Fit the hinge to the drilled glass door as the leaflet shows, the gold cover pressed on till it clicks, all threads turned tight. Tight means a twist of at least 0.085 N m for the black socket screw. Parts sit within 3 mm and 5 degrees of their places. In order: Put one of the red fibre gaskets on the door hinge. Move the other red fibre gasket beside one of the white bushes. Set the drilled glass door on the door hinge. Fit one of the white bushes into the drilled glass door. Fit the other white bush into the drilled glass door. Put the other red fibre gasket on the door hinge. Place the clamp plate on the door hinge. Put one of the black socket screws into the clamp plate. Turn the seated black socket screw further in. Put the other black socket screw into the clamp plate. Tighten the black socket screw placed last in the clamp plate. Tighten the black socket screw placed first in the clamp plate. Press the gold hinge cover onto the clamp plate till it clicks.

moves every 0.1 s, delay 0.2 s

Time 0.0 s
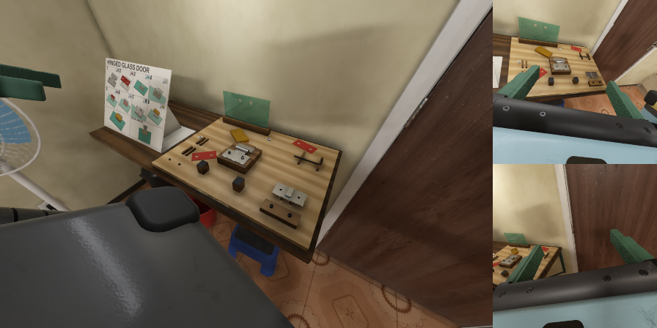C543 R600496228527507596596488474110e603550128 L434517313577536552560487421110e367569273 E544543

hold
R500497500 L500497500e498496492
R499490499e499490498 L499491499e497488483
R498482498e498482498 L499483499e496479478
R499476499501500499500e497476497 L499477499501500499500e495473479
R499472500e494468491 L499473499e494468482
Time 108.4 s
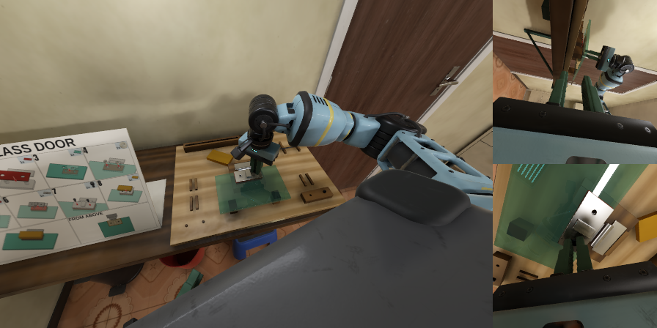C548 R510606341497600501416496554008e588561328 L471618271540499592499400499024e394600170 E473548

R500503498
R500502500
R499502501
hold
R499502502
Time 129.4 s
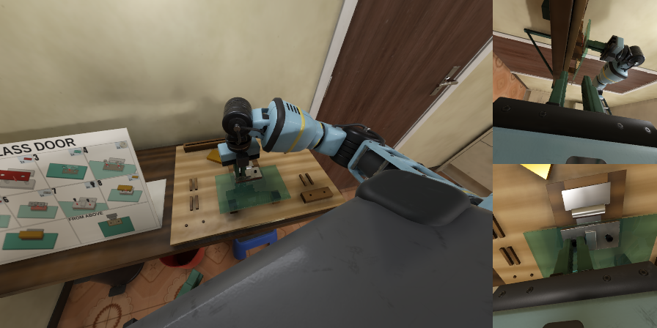C548 R497607338500600501598500519008e572570330 L471617271540499592499400499024e394600170 E473548

R500501500500558501500e498507497
R500501500500557501500
R500501501499557500500
R500501501499553500500
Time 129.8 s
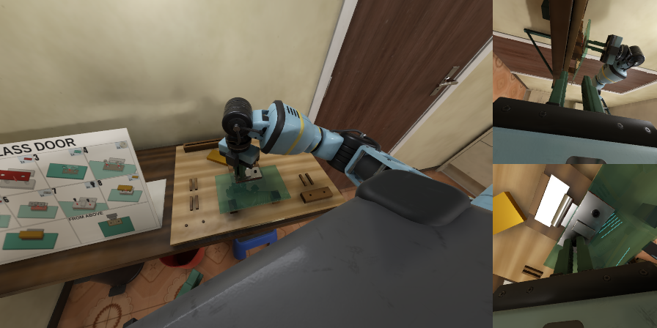C548 R497607338500600501578501438008e570574329 L471618271540499592499400499024e394600170 E473548

R500501501500533500500
R500501501500512500510
R500501501500502500506
hold
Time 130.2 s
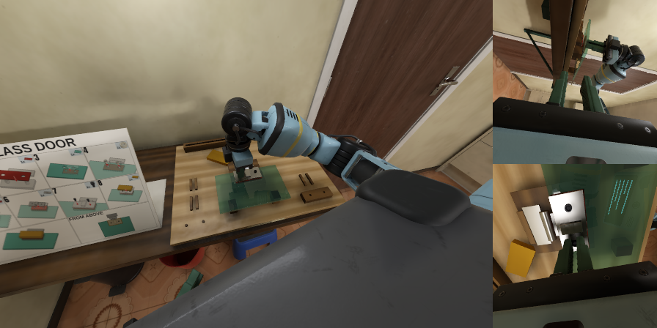C548 R497607338500600500528500404008e569577327 L471618271540499592499400499024e394600170 E473548

hold
R500499499500496500500e502495502
R499497499500475500500e508474510
R500495500500453500500e512456515
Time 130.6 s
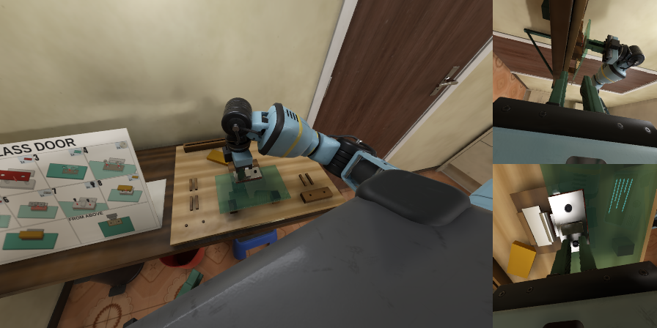C548 R497608338500600500528500404014e569578327 L471618271540499592499400499024e394600170 E473548

R501495500500443500500e511458512
R501498500500442500500e506476506
R500500500500441500500
R499500500500441500500
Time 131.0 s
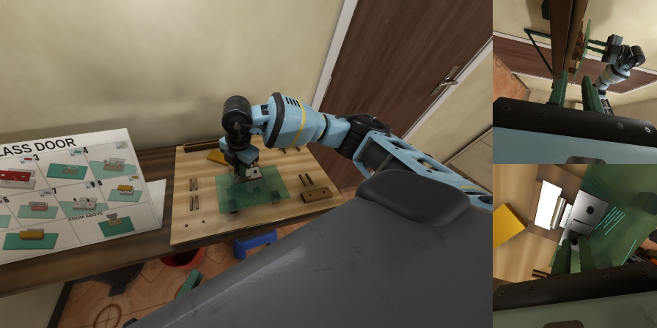C548 R497606338500600500582500443014e573564332 L471618271540499592499400499024e394600170 E473548

R500500500500442500500
R500500500500442500500
R500500500500441500500
R500500500500441500500
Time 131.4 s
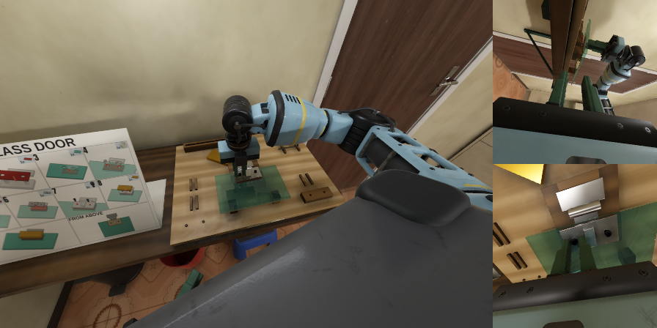C548 R497606338500600500596500528014e573560332 L471617271540499592499400499024e394600170 E473548

R500500500500441500500
R500500500500441500500e501492501
R500500500500441500500
R500500500500441500500
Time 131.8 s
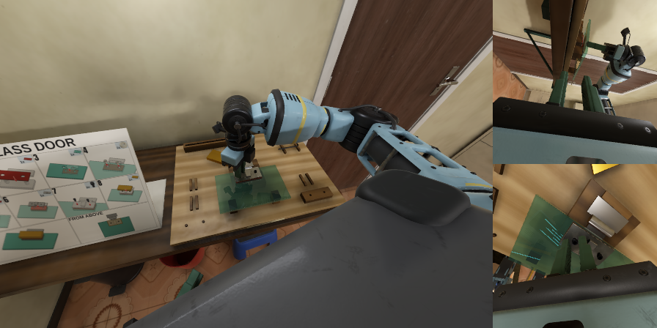C548 R497606338500600500539500592014e573559333 L471618271540499592499400499024e394600170 E473548

R500500500500442500500
R500500500501442500500
R500500500500441500500
R500500500500441500500
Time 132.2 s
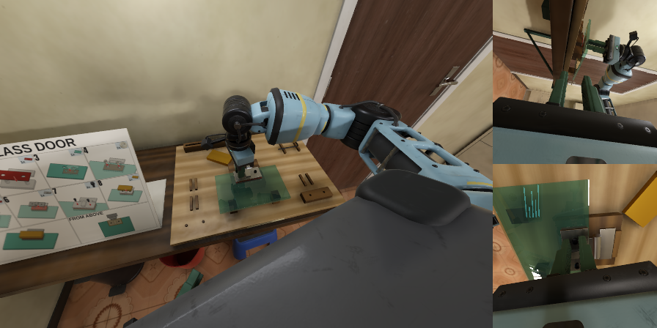C548 R497606338500600500453500589014e574556333 L471618271540499592499400499024e394600170 E473548

R500500500500442500500
R500500500500441500500e500494501
R500500500500442500500
R500500500500441500500
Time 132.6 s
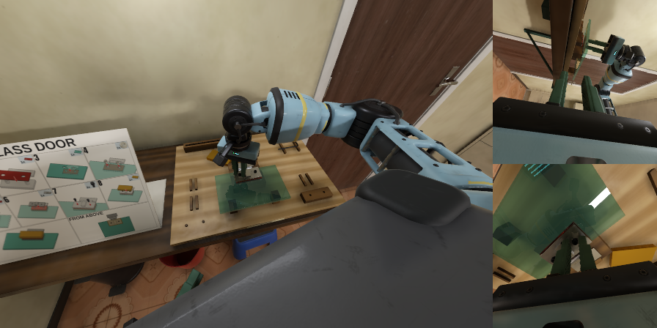C548 R497606338500600500402500520014e574555333 L471618271540499592499400499024e394600170 E473548

R500500499500440500500
R500500500500442500500
R500500500501442500500
R500500500501446500500
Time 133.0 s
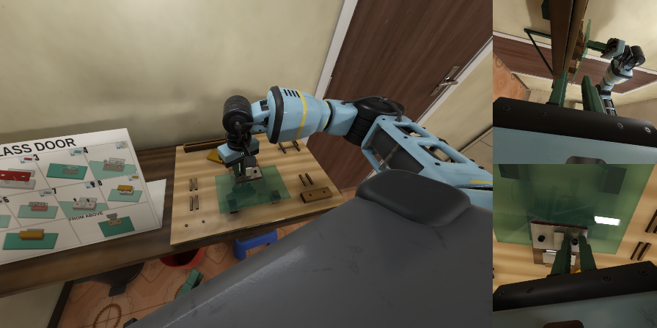C548 R497606338500600500423500436014e574553334 L471618271540499592499400499024e394600170 E473548

R500502500500465500500
R500505500
R500505500
hold
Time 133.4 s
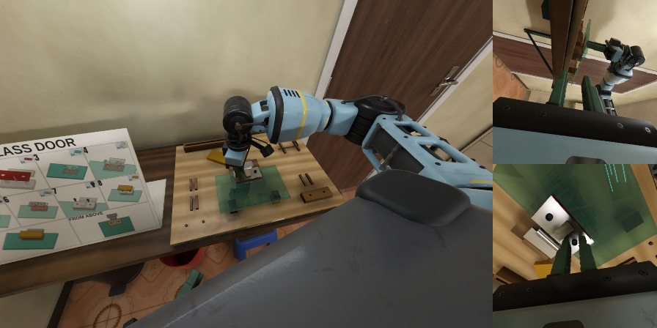C548 R497607338500600500476500403014e574553334 L471618271540499592499400499024e394600170 E473548

hold
hold
R500500500500500500486
hold
hold
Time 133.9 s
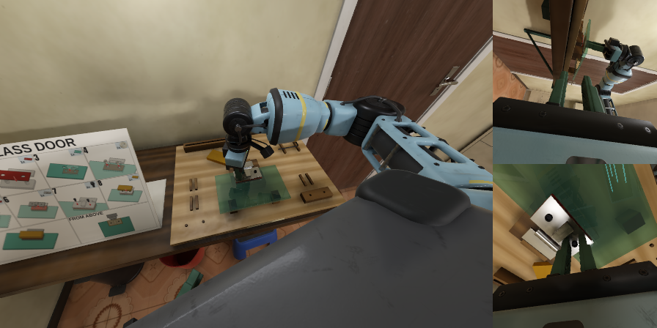C548 R497607338500600500475500403014e574553334 L471618271540499592499400499024e394600170 E473548

hold
R500500500500513500500e500497500
R500500500500536500500
R500500500500553500500
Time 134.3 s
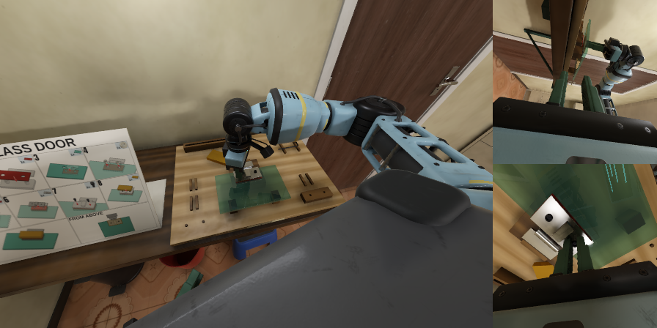C548 R497608338500600500473500404009e574553334 L471618271540499592499400499024e394600170 E473548

R500500500500558500500
R500500500500559500500
R500500500500559500500
R500500500500558500500e500501500
